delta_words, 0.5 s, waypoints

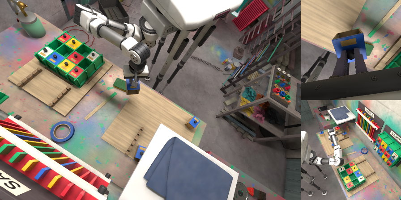R 55 646 352, 0 100 -1, -99 0 -17, 16. Base. Camera 1753, 21 91 36, 97 -22 0

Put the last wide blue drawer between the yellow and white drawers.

R left 156 up 5 away 129 cw 20 close 16 B500500500
